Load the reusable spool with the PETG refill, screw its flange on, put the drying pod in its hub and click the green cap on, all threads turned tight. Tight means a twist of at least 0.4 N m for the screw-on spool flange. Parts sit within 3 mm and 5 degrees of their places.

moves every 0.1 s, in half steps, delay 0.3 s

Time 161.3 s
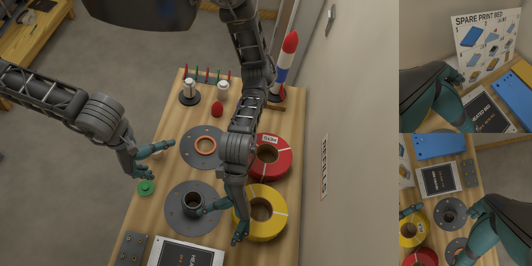C557 R476674343576555535455583467096t515488623i521606624m504606625r487607622e372616379 L507706315437567462425458551096t515512623i521394624m504394625r487393622e544682433

R467558484501506472500 L460534578510490534500e511484570
R459560488497508474500 L464520580510494536500e504480572
R452564492491508476500 L466508578510494536500e507476570
R446568499487506479500 L474494573510496536500e523470563
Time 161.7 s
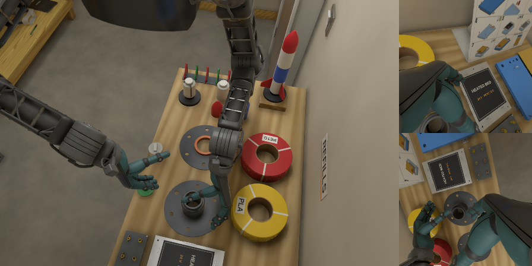C557 R474682340586538534471591471096t515488623i521606624m504606625r487607622e365628385 L498715328427555460432440543096t515512623i521394624m504394625r487393622e542680448

R438572507485506481500 L481484571508498536500e529466559
R436566511483506483500 L487474561506500534500
R441560515481506487500 L488470551506500532500
R455544512486504491500 L494472534503500524500
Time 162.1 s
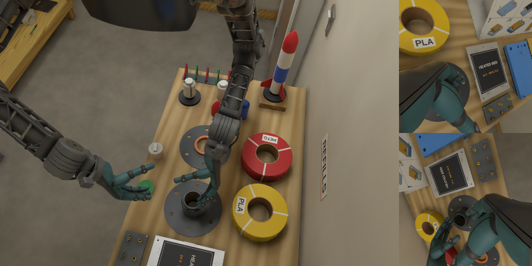C557 R462697339593523527487593465096t515488623i521606624m504606625r487607622e355639395 L491714345415535460451420535096t515512623i521394624m504394625r487393622e544675462

R467530512490502494500 L497478522503502516500
R480516507494502498500 L498488510500502510500
hold
hold
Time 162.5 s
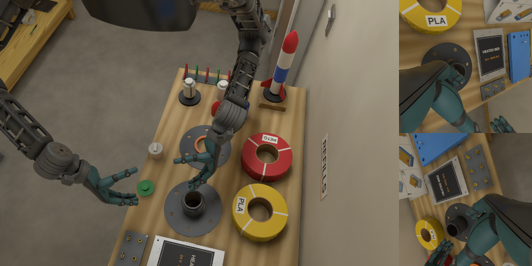C557 R453706341596519522493590456096t515488623i521606624m504606625r487607622e349646405 L489709353411522461465412533096t515512623i521394624m504394625r487393622e548669469

L500500500
hold
Lt507496501i500497499m500499500
Lt537473501i501491496m500491499r500496499
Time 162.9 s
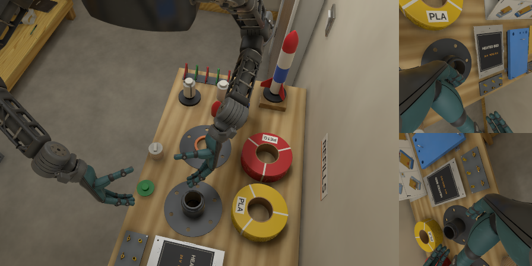C557 R452707342596519521492589454096t515488623i521606624m504606625r487607622e348646406 L489708354410519462468411533096t515512623i521394624m504394625r487393622e549669469

Lt558443487i503475486m500478495r499487495
Lt551418467i505470479m500461483r496472485
Lt511412453i505470475m500464479r495469480
Lt486438463i503484485
Li501492491m501491491r498489489
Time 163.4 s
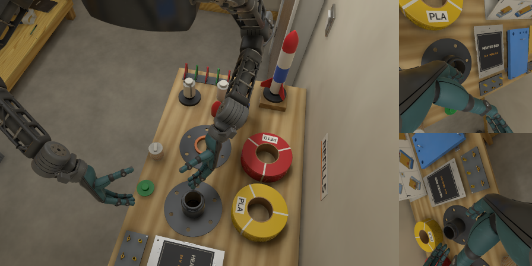C557 R452707342596519521492589455096t515488623i521606624m504606625r487607622e348646406 L489708354410519462468411533074t574461612i524373613m504370620r486379616e549669469

Lt488488492
Lt494495497i500497496
Rt507504501i500503499m500501500 Lt495496498m500499499r500499499
Rt537527501i501509496m500509499r500504499 Lt496498500
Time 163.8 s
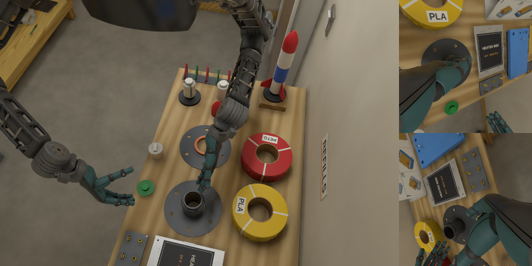C557 R452707342596519521492589455096t515488623i521606624m504606625r487607622e348646406 L489708354410519462468411533031t561400576i526360601m504347603r482356599e549669469

Rt558557487i503525486m500522495r499513495
Rt551582467i505530479m500539482r496528485
Rt511588453i505530475m500536479r495531480
Rt486562463i503516485
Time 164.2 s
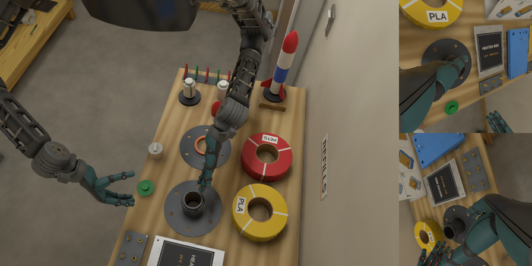C557 R452707342596519521492589455083t564524619i523621617m504622623r487615619e348646406 L489708354410519462468411533028t556396574i526359600m505346602r482355598e549669469

Rt480533480i501508491m501509491r498511489
Rt487513492r500505495
Rt492505498i500503496
Rr500501499 B500500502
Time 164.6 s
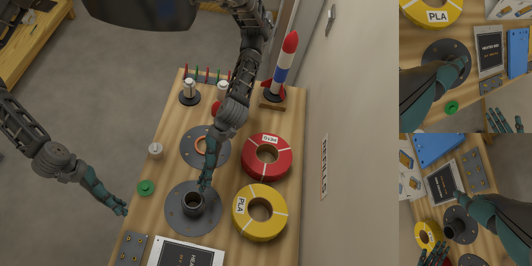C557 R452707342596519521492589455033t563599577i526641600m504652603r482642600e348646406 L489708354410519462468411533028t555396575i526359600m505346602r482355598e549669469

Rt497501500 B502500508
Rr500500499 B504500516
R500500500r500500499 B506500524
B507500532
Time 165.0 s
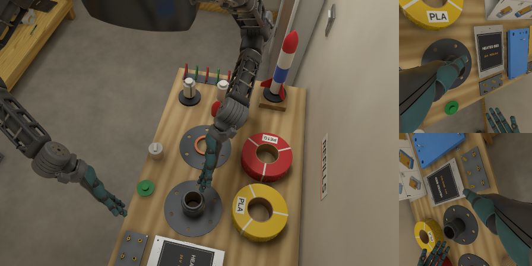C557 R453707341596519523493589455029t555604575i526641600m505653602r482645598e348646405 L490708354410519460467411532028t555396575i526359600m505346602r482355598e549669469

B509499540
B512499547
B514499554
B516498560
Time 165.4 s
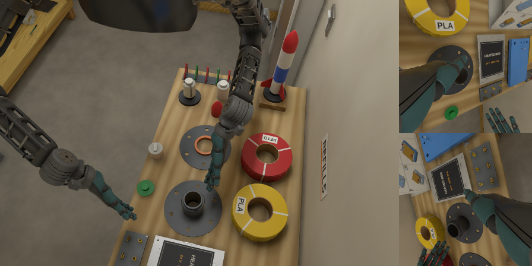C557 R463707338593519532498589454029t555604575i526641600m505653602r482645597e352646393 L499708355414519452464411529028t555396575i526359600m505346602r482355598e546669474

B517497566
B519496572
B520494576
B521492580
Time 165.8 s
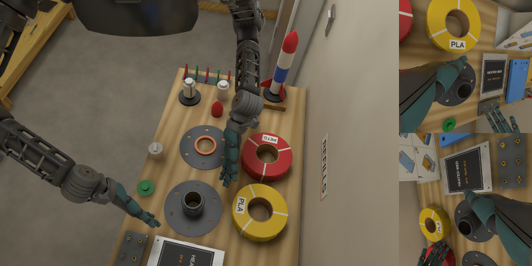C557 R478707334587519546504589454029t555604575i526641600m505653602r482645597e362646369 L512708356423519439460411523028t555396575i526359600m505346602r482355598e539669482

B522491583
B523490585
B523488587
B522486588
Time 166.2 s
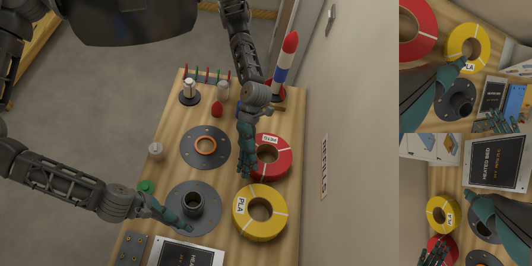C557 R503707333572519566516589457029t555604575i526641600m505653602r482645597e379646340 L530708363441519422455411512028t555396575i526359600m505346602r482355598e526669491

B521484588
B520483587
B519483585
B517483583
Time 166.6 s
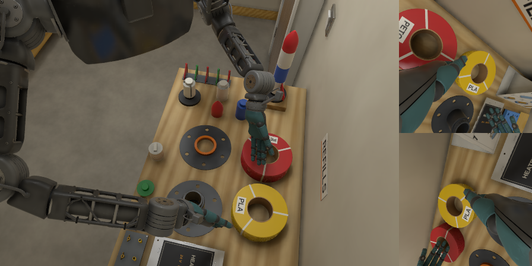C557 R524707338553519582526589462029t555604575i526641600m505653602r482645597e402646314 L543708373462519409454411501028t555396575i526359600m505346602r482355598e507669496

B515482580
B513482577
B511483572
B509484567
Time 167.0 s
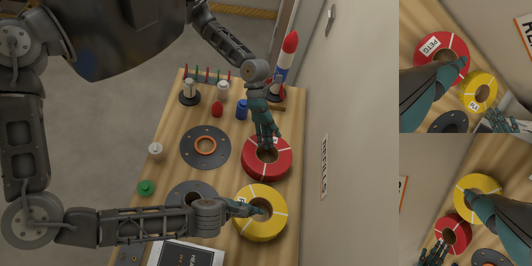C557 R540707347533519593535589470029t555604575i526641600m505653602r482645597e428646295 L550708386485519403455411490028t555396575i526359600m505346602r482355598e486669497

B508485561
B506487555
B505488548
B503490541
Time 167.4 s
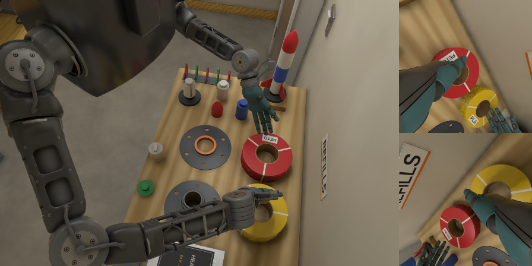C557 R548707356516519597539589476029t555604575i526641600m505653602r482645597e450646285 L551708396501519402457411482028t555396575i526359600m505346602r482355598e468669494

B502492533
B502494525
B502496517
B501498509
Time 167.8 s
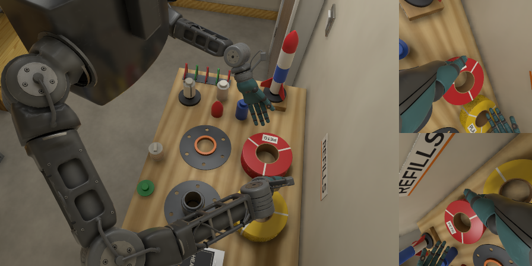C557 R553707364504519598542589481029t555604575i526641600m505653602r482645597e464646281 L551708404513519403460411477028t555396575i526359600m505346602r482355598e455669492

hold
hold
hold
hold
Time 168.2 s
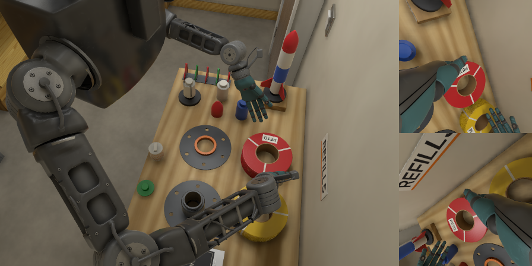C557 R554707367501519598542589482029t555604575i526641600m505653602r482645597e468646281 L551708406517519403460411476028t555396575i526359600m505346602r482355598e452669491

R500502500 L500502500
R500514506 L502510498
R503532512500498500500 L504522494500498500500
R503552520500496500500 L508540492500496500500
R503564522500496500500 L509552488
R503564522 L507554486502498500500
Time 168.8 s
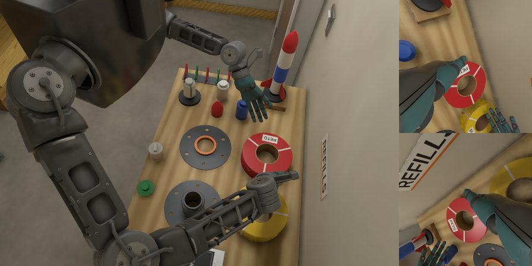C557 R554709367501519598542589482029t555604575i526641600m505653602r482645597e468648282 L551709406517519403460411476028t555396575i526359600m505346602r482355598e453670490

R501554520 L503548484
R497538522r499501500 L503536478
R493526524 L503522472e518510493
R493514528r496502498 L502508466e524510501
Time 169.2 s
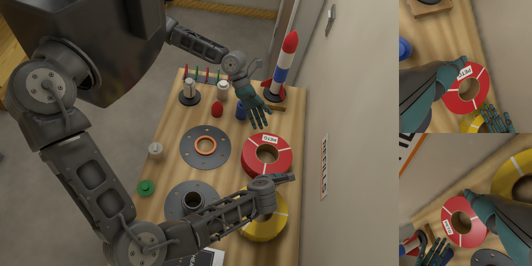C557 R555722373499519598543589484029t555604575i526641600m505653602r485643599e470655290 L553720403519519404461411475028t555396575i526359600m505346602r482355598e454673485

R494506536m499499502 L502502466e520510495
R492500540502498502500m499499502 L502500460m499503504e515512487
R492498542i500500499m498498504r500500499 L502498458m499504505e520510491
R492498538m498496506r500499501 L500498464i500503503m499505506e524508505
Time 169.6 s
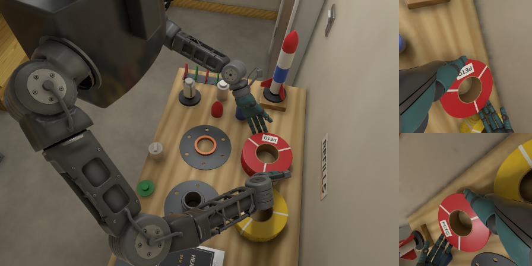C557 R555726376500520598543588482031t555604575i527643598m506656598r482645598e472656292 L553723399519521404461412473031t555396575i526357597m505343598r482355597e457675484

Ri500496503m498495507r501497504 L500496468i500504504e527504515
R491496530i500496504m498492510 L499494472i501505504m499506508e525502519
R491490528i500495504m498491511 L499490474i501505505m499508511r501504505
R489476531i500495504m498491512r501496505 L499476476i501506505m499510512
